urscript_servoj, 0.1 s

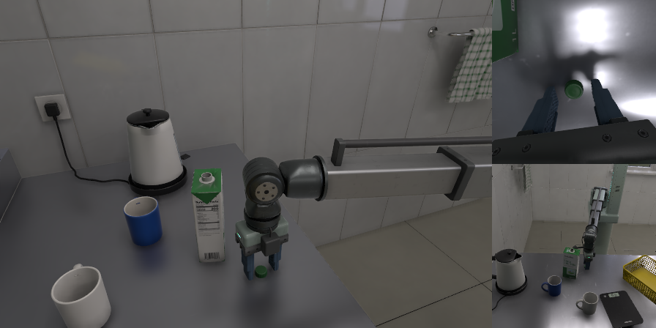R joints -80 92 188 235 0 -93 -107, 213 907 20, 0 0 -100, 12 -99 0, 49. Camera -221 1073 539, 83 -26 -50, -30 -95 -1
servoj([-1.3936, 1.6124, 0.188, 0.235, -0.0008, -1.6155, -1.8659])
rq_move(122)

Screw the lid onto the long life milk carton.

servoj([-1.3938, 1.6096, 0.188, 0.235, -0.0012, -1.6112, -1.8657])
